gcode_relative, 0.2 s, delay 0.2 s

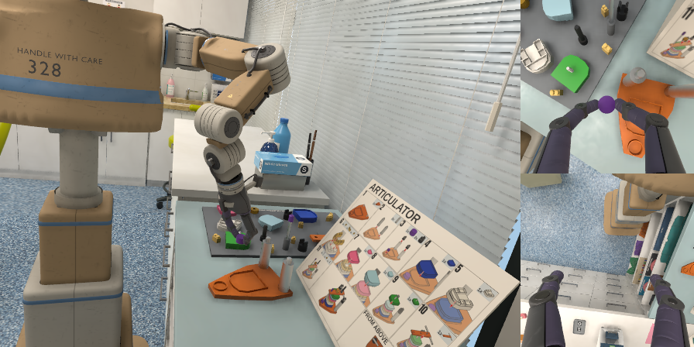R 285 -197 424, 0 0 -100, 0 100 0, 126, tips 0 -74 146, 0 74 147. L 342 388 85, -17 34 -93, 90 43 -1, 19, tips 0 17 145, 0 -18 146. Base. Camera 1106 102 509, -88 36 -30, 33 93 15

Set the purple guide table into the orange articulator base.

T1 G91 G1 X0.2 Y-0.8 Z-0.1
T2 G91 G1 X30.8 Y-22.8 Z-13.4 A-0.1 B0.1 C-0.3 S4.5
